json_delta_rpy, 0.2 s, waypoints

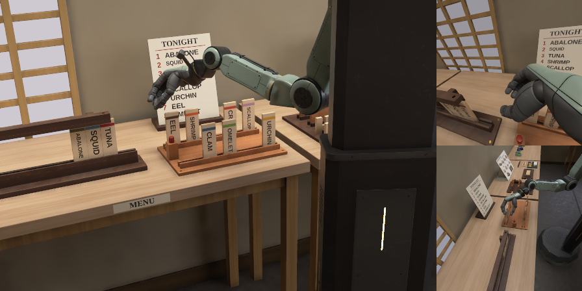R 460 569 188, -20 65 -74, 93 36 6, 32, tips 19 31 148, 27 82 150, 5 82 150, -16 82 146. Camera -1300 333 757, 92 2 -38, 1 -100 -4

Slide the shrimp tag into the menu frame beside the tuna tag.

{"arm": {"position": {"x": 29.2, "y": -42.0, "z": 0.8}, "rotation": {"roll": -0.1, "pitch": 0.0, "yaw": 0.2}, "thumb": {"thumb_x": 0.0, "thumb_y": 0.1, "thumb_z": 0.0}, "index": {"index_x": 0.0, "index_y": 0.1, "index_z": 0.0}, "middle": {"middle_x": 0.0, "middle_y": 0.1, "middle_z": 0.0}, "ring": {"ring_x": 0.0, "ring_y": 0.1, "ring_z": 0.0}}}
